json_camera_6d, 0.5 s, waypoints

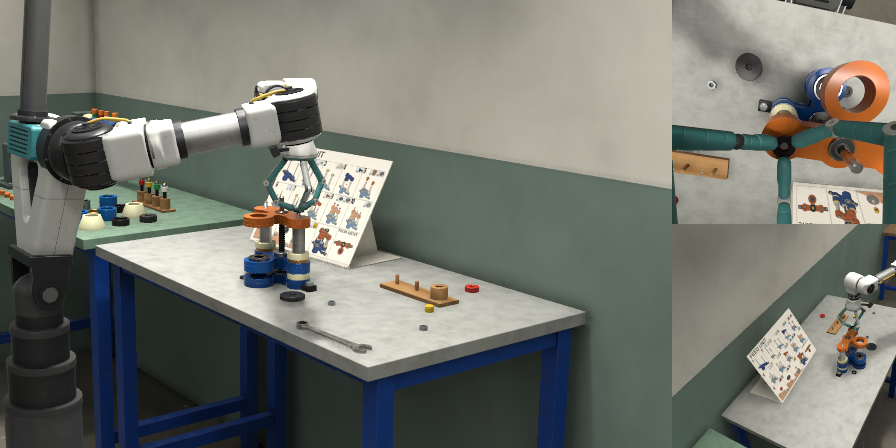R -87 -10 2388, -2 98 21, -29 -20 93, 18, tips 0 -14 166, 15 8 167, -14 8 167. Base. Camera 644, 1 -98 -21
{"arm": {"position": [-0.087, -0.010, 2.388], "rotation": [-0.956, 0.045, -0.291, -0.294, -0.204, 0.934], "gripper": 0.018, "thumb": [0.000, -0.014, 0.166], "index": [0.015, 0.008, 0.167], "middle": [-0.014, 0.008, 0.167]}, "base": [0.000, 0.000, 0.000]}

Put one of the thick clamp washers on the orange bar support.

{"arm": {"position": [-0.088, 0.002, 2.390], "rotation": [-0.955, 0.046, -0.292, -0.295, -0.204, 0.934], "gripper": 0.004, "thumb": [0.000, -0.005, 0.161], "index": [0.001, 0.001, 0.160], "middle": [-0.002, 0.001, 0.160]}, "base": [0.000, 0.000, 0.000]}
